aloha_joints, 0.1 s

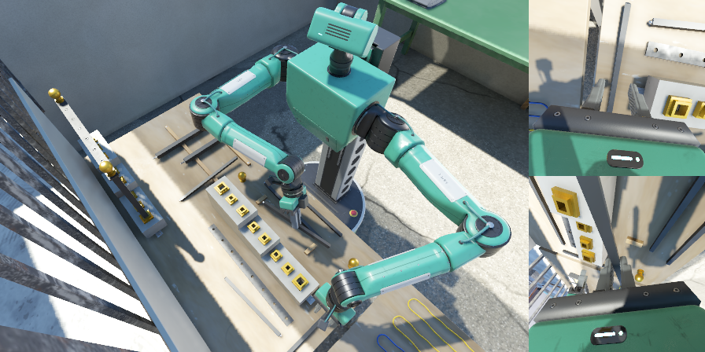R joints 92 -1 -91 101 -108 67 -6, 461 235 155, 22 43 -88, -88 -30 -37, 12. L joints 108 74 -117 101 -94 65 -153, 590 494 85, 26 0 -97, -1 -100 0, 40. Torso joints 590. Base. Camera 805 517 1121, -34 -43 -84, -76 65 -3
[1.879, 1.289, -2.050, 1.756, -1.643, 1.140, -2.669, 0.36, 1.610, -0.019, -1.584, 1.767, -1.882, 1.168, -0.111, 0.11, 0.590, 0.000, 0.000, 0.000]

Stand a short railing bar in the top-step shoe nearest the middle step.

[1.879, 1.289, -2.050, 1.756, -1.644, 1.140, -2.668, 0.36, 1.713, 0.001, -1.592, 1.789, -1.844, 1.231, -0.315, 0.00, 0.591, 0.000, 0.000, 0.000]
